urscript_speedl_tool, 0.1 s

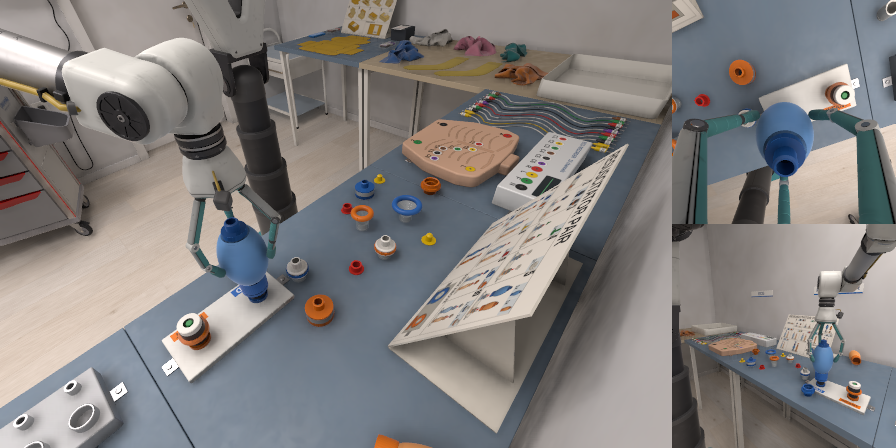R -188 402 384, 0 100 0, -100 0 8, 85, tips 0 -48 199, 43 24 199, -42 25 199. Base. Camera 540, -4 67 74, 100 6 0

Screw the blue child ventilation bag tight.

speedl(in_tool([0.006, 0.003, -0.004, 0.00, 0.00, 0.00]), a=5)
rq_move(156)
set_thumb([0.000, 0.012, 0.000])
set_index([0.037, 0.020, 0.000])
set_middle([0.000, 0.000, 0.000])
set_base([0.000, 0.000, 0.00])
